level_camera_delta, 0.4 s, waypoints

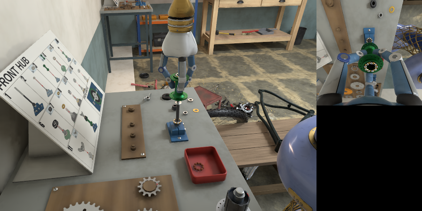R 52 286 567, 1 100 1, 91 0 -41, 18, tips 0 -15 147, 16 9 146, -16 9 146. Base. Camera 451, -1 53 85, 100 1 0

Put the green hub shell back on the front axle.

R501554500500500500485t500511495i486491492m513492493 B500500500
